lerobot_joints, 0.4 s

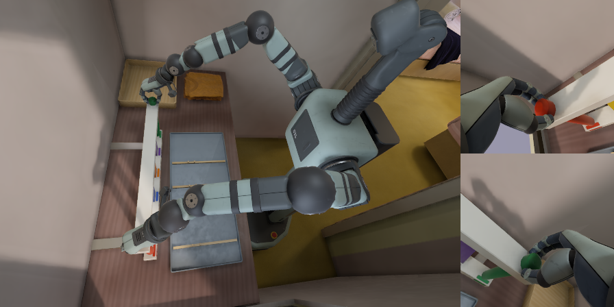R joints 132 10 9 79 15 -15 -7, 660 -245 1056, 0 0 -100, 99 -13 0, 24, tips 12 20 104, 20 56 105, 5 57 105, -8 36 47. L joints 132 12 11 78 23 -14 -4, 659 280 1057, 0 0 -100, -96 -29 0, 24, tips 13 -20 104, 20 -57 105, 5 -56 105, -9 -36 47. Torso joints 778. Base. Camera 546 391 1727, -22 -49 -84, -98 11 19
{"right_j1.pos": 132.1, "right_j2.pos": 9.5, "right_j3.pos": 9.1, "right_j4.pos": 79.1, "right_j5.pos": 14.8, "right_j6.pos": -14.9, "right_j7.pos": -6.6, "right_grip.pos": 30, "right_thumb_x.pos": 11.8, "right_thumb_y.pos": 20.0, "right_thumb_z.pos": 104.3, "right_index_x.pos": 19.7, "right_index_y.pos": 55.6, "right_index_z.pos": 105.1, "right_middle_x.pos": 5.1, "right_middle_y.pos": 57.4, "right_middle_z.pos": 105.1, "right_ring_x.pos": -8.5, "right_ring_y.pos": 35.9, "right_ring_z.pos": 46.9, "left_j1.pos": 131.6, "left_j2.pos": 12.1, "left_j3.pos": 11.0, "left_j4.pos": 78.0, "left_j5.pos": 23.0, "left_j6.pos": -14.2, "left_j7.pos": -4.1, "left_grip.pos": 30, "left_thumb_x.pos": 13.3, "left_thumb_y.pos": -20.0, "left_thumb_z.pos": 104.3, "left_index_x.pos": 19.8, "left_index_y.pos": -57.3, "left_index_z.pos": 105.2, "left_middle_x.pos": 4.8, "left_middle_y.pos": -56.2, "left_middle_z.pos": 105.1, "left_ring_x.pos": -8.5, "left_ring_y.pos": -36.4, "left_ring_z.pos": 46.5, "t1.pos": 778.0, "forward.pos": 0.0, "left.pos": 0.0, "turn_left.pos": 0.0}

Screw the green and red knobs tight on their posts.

{"right_j1.pos": 120.6, "right_j2.pos": -7.3, "right_j3.pos": 8.5, "right_j4.pos": 57.4, "right_j5.pos": 48.3, "right_j6.pos": -35.3, "right_j7.pos": 29.4, "right_grip.pos": 11, "right_thumb_x.pos": 14.3, "right_thumb_y.pos": 36.6, "right_thumb_z.pos": 99.7, "right_index_x.pos": 18.6, "right_index_y.pos": 46.9, "right_index_z.pos": 102.5, "right_middle_x.pos": 4.5, "right_middle_y.pos": 48.0, "right_middle_z.pos": 101.6, "right_ring_x.pos": -8.4, "right_ring_y.pos": 35.9, "right_ring_z.pos": 46.8, "left_j1.pos": 125.9, "left_j2.pos": 24.0, "left_j3.pos": 8.6, "left_j4.pos": 65.2, "left_j5.pos": -9.5, "left_j6.pos": -35.2, "left_j7.pos": -45.5, "left_grip.pos": 12, "left_thumb_x.pos": 12.8, "left_thumb_y.pos": -38.0, "left_thumb_z.pos": 98.9, "left_index_x.pos": 18.8, "left_index_y.pos": -49.4, "left_index_z.pos": 103.1, "left_middle_x.pos": 4.8, "left_middle_y.pos": -46.5, "left_middle_z.pos": 101.2, "left_ring_x.pos": -8.5, "left_ring_y.pos": -36.0, "left_ring_z.pos": 46.7, "t1.pos": 777.5, "forward.pos": -0.1, "left.pos": -0.1, "turn_left.pos": 0.0}
